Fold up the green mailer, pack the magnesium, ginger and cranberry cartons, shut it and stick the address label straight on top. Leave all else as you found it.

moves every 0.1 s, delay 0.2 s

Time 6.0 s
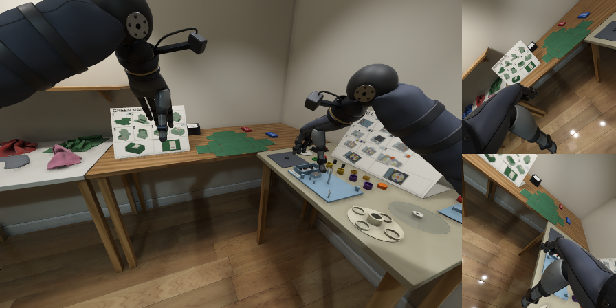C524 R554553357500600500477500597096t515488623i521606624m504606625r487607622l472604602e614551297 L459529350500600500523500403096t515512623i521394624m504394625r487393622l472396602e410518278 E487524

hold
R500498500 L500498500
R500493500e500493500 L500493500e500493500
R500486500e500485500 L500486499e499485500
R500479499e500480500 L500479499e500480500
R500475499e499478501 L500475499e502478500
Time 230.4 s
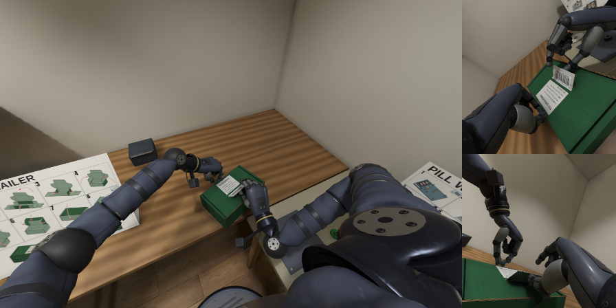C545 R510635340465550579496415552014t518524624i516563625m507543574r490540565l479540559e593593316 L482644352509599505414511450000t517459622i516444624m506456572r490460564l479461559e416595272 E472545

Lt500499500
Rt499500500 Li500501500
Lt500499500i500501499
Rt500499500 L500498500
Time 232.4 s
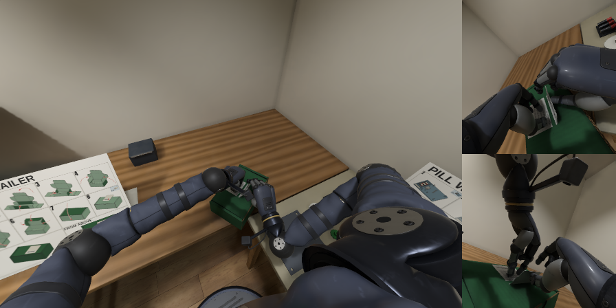C545 R516637340467550580497415552011t515527624i516563626m507543574r490540566l479539560e595592315 L505644343505599509450511414004t514467624i516440625m507456574r490460566l478461560e424598272 E472545

Lt502501500
Rt500502500
Rt500505500
R502500500t500506500 Lt502502501
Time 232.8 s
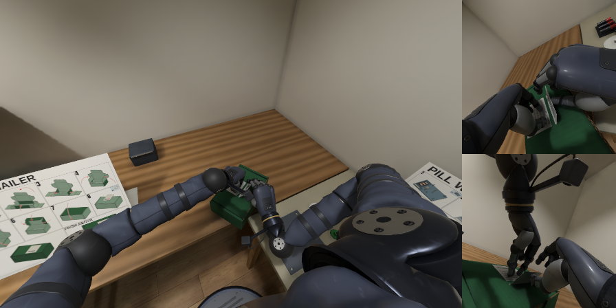C545 R516637341467550580497415552013t515525624i516563626m507543574r490540566l479539560e595592315 L505644344505599509450511414003t514466624i516440625m507456574r490460566l478461560e424598273 E472545

R504500499
R505500499
R504500499 Lt503502501
hold
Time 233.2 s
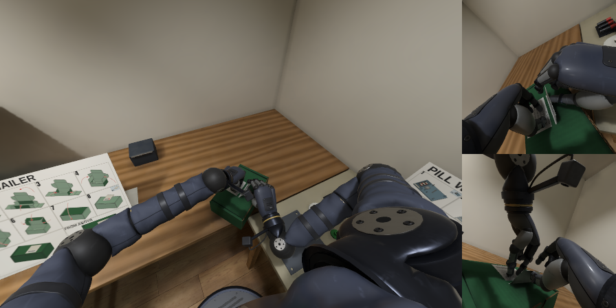C545 R516637340467550580497415552008t515530624i516563626m507543574r490540566l479539560e596592315 L505644344505599509450511414003t514466624i516440625m507456574r490460566l478461560e424598273 E472545

hold
hold
hold
R503500499 Lt503503501
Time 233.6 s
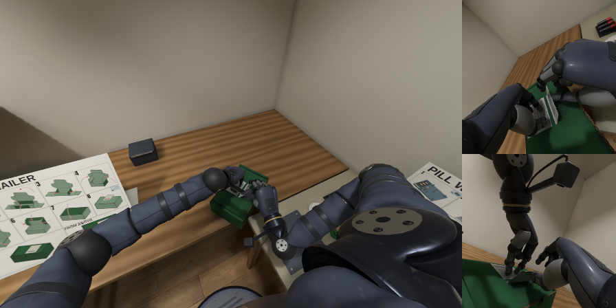C545 R517637340467550580497415552007t515531624i516563626m507543574r490540566l479539560e597592314 L505644344505599509450511414004t515466624i516440625m507456574r490460566l478461560e424598273 E472545

R506500498 Lt503503502
R508500497
R508499496
Lt503503501
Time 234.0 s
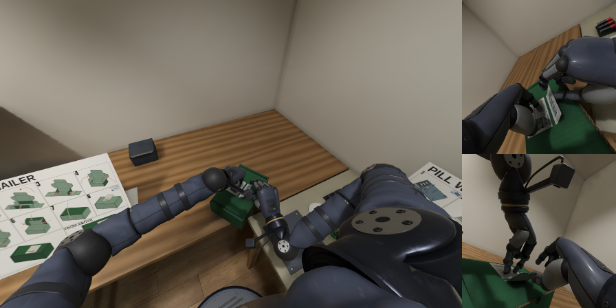C545 R519637339467550580497415552007t515531624i516563626m507543574r490540566l479539560e597591314 L505644344505599509450511414004t515466624i516440625m507456574r490460566l478461560e424598273 E472545

R502500500
hold
hold
R510501491 L500502500
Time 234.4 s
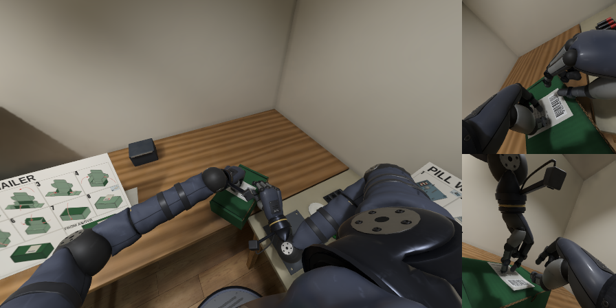C545 R521636338467550580497415552007t515531624i516563626m507543574r490540566l479539560e599590313 L505644344505599509450511414004t515466625i516440625m507456574r490460566l478461560e424598273 E472545

R519501480 L498497502t503504501
R518502474498499498500 L489493512e492484507
R512504472496497495500e511498489 L480493521t500500499e489478509
R504509472493494491500 L483502517t498498499e494488504
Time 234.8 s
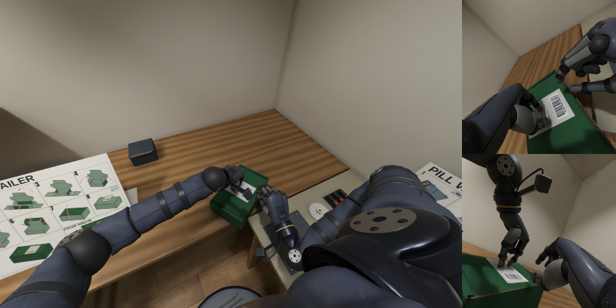C545 R526636331467551580497415553007t515531624i516563626m507543574r490540566l479539560e601590310 L504643344505600509450510414006t517469625i516440625m507456574r490460566l479461560e424598272 E472545

R498515474490492488500 L493510506
R496521478489492488500 L500509500
R496525483490493489500 L501507499t499499500
R496529494494495493500 L500507500t499499500
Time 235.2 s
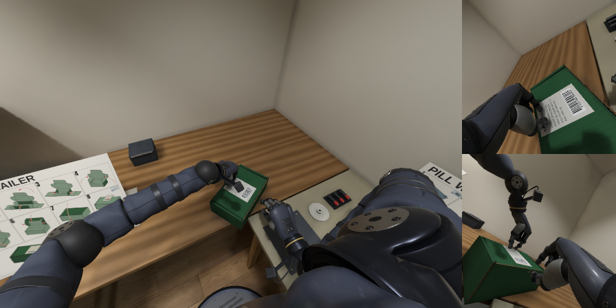C545 R527642319469564570480424561007t515531624i516563626m507543574r490540566l479539560e605588307 L499643350505599509450511414005t516468625i516440625m507456574r490460566l479461560e421592275 E472545

R496530503
R497519505499500500500 L499501501
R499506503 L502495499
L516489491
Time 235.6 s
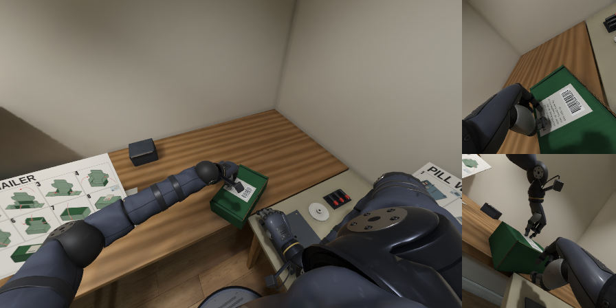C545 R526653317471571564470430565007t515531624i516563625m507543574r490540566l479539560e603592308 L499644350505599509450511414004t515467624i516440625m507456574r490460566l479461560e421593275 E472545

L531487481
L537494475
L535502477
L521509486
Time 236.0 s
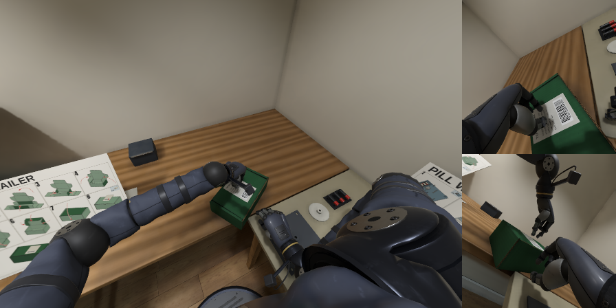C545 R525655317471572563470430565007t515531624i516563626m507543574r490540566l479539560e603592307 L508640344505599509450510414004t515467624i516440625m507456574r490460566l479461560e424593275 E472545

L507513495e506505499
L500512499e502502500
L500508500
L500506500
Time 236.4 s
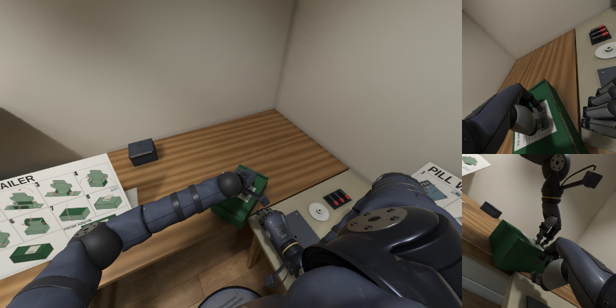C545 R525654317471572563470430565007t515531624i516563626m507543574r490540566l479539560e602592307 L515644339505599509450510414004t515467624i516440625m507456574r490460566l479461560e429596275 E472545

L500507500t501500500
L499507501
L499506501t502501500
L499498501
L499487500t502501501
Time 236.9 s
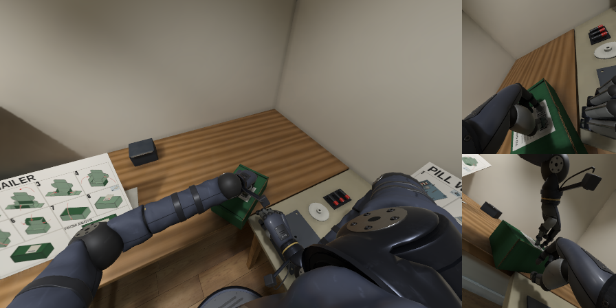C545 R526654317471572563470430565007t515531624i516563626m507543574r490540566l479539560e603592308 L516644340505599509450511414003t514466624i516440625m507456574r490460566l479461560e430596276 E472545

L496469498501499500500
L491458492501497500500
L479464484502494500500t499500500e477488499
L467476477502490501500
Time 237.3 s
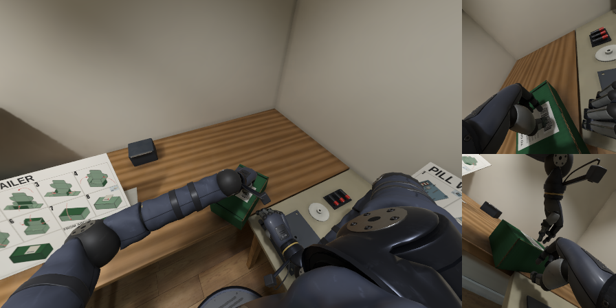C545 R525654317471572563470430565007t515531624i516563626m507543574r490540566l479539560e602592307 L515640339505599509450510414004t515467624i516440625m507456574r490460566l479461560e428594276 E472545

L460486473503487501500
L459491472503486501500
L458495472503486501500
L461498474503487502500e471506480
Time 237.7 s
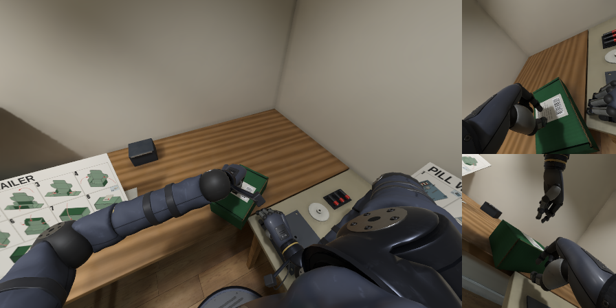C545 R525655317471572563470430565007t515531624i516563626m507543574r490540566l479539560e602592307 L502626330503599514463514408004t515467625i516440625m507456574r490460566l479461560e416592273 E472545

L475500483502492501500e483501488
hold
hold
hold
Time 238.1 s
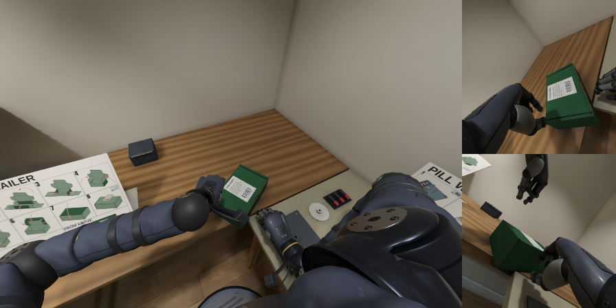C545 R526654317471572563470430565007t515531624i516563626m507543574r490540566l479539560e603592307 L487624320499598519479518404005t515467625i516440625m507456574r490460566l479461560e405595265 E472545

hold
hold
R499500499
R499500499
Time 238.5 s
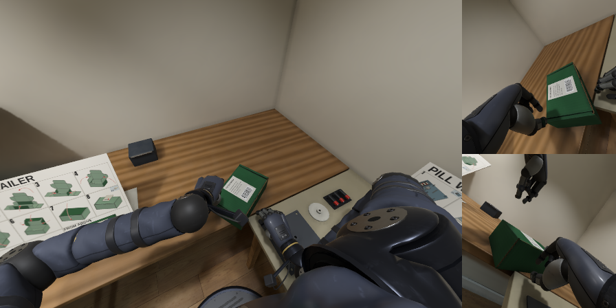C545 R525655317471572563470430565007t515531624i516563626m507543574r490540566l479539560e602592307 L487624320499598518479518404005t515467625i516440625m507456574r490460566l479461560e405594265 E472545

hold
hold
hold
R496497506
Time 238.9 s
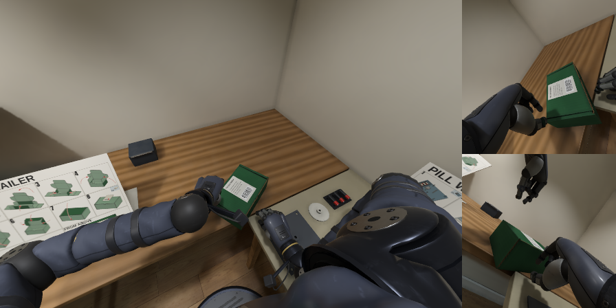C545 R525655317471572563470430565007t515531624i516563625m507543574r490540566l479539560e602593307 L487624320499598518479518404005t515467625i516440625m507456574r490460566l479461560e405594265 E472545

R492495513
R490496516
R490499516
R489500516e494499508
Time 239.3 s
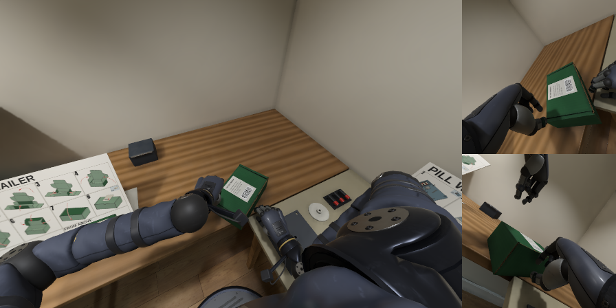C545 R523653320471572563470430565007t515531624i516563625m507543574r490540566l479539560e602592308 L487624320499598518479518404005t515467625i516440625m507456574r490460566l479461560e405594265 E472545

R489500516
R489500516
R490500516i499501500
R490499516
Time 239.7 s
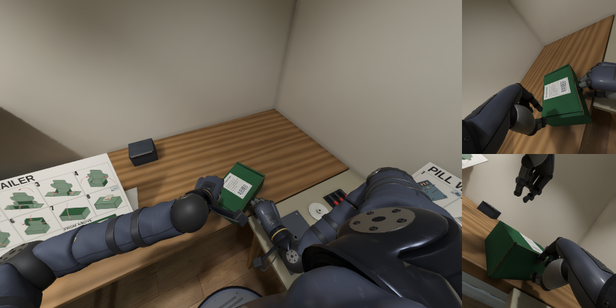C545 R518653327471572563470430565006t515531624i516562625m507543574r490540566l479539560e600591311 L487624320499598518479518404005t515467625i516440625m507456574r490460566l479461560e405594265 E472545

R490499515
R493500509
R498500503
hold
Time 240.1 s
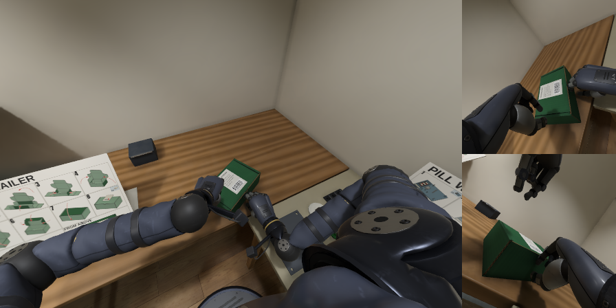C545 R514653334471572563470430565006t515531624i515562625m507543574r490540566l479539560e598591312 L487624320499598518479518404005t515467625i516440625m507456574r490460566l479461560e405594265 E472545

L500500499
hold
hold
R512491487t500491500i500509500 L480493490t500508499i499491500
R525481476501500500500t500483500i500517500 L460485480t500516499i499483500
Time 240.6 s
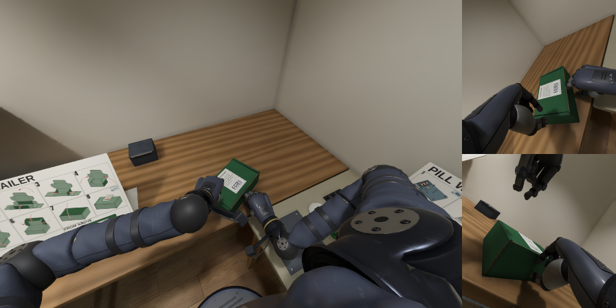C545 R514653334471572563470430565007t515531624i515563625m507543574r490540566l479539560e598592313 L487624320499598518479518404005t515467625i516440625m507456574r490460566l479461560e405594265 E472545

R531474479504502501500t500476500i500523500e521479490 L453482476t500523500i499476500
R533472491508504503500t500480500i500519500e519478492 L457484477t500523500i500478500
R534474504511506504500 L474490487
R535476513513507505500 L492497497
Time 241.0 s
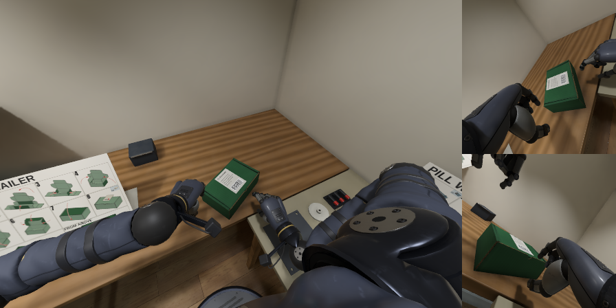C545 R525644327471569567472427563037t515511625i515583626m507543574r490540566l479539560e605586310 L471618312499598519479518404034t515486624i514419625m507456574r490460566l479461560e393592256 E472545

R534477520515508506500
R529480522515508505500i500501500
R516488514509505503500
R504495505503502501500
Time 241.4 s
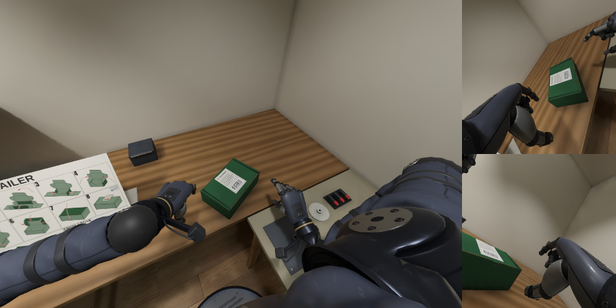C545 R539633334474552582485414549049t515503625i515590625m507543574r490540566l479539560e611577306 L467616309499598518479518404050t515497624i515410625m507456574r490460566l479461560e386589250 E472545

R500499501
hold
hold
hold
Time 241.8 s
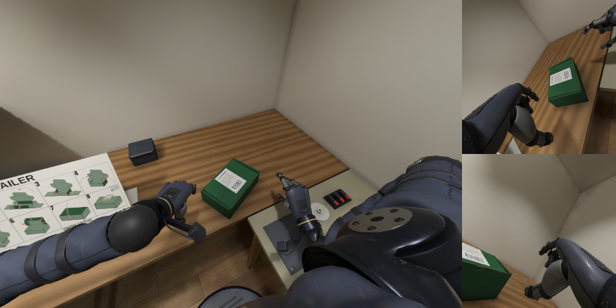C545 R542630337476547585487412545049t515503625i515591625m507543574r490540566l479539560e612576305 L467617309499598518479518404050t515498624i515410625m507456574r490460566l479461560e387589250 E472545

hold
hold
hold
hold
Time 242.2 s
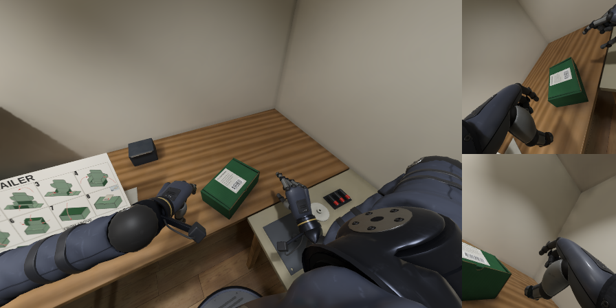C545 R542630337476547585487412545049t515503625i515591625m507543574r490540566l479539560e612576305 L467617309499598518479518404050t515498624i515410625m507456574r490460566l479461560e387589250 E472545

hold
hold
hold
hold
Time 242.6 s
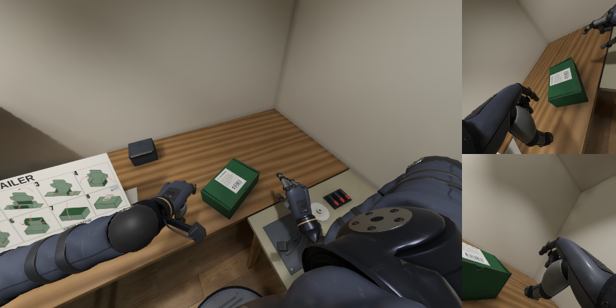C545 R542630337476547585487412545049t515503625i515591625m507543574r490540566l479539560e612576305 L467617309499598518479518404050t515498624i515410625m507456574r490460566l479461560e387589250 E472545

done
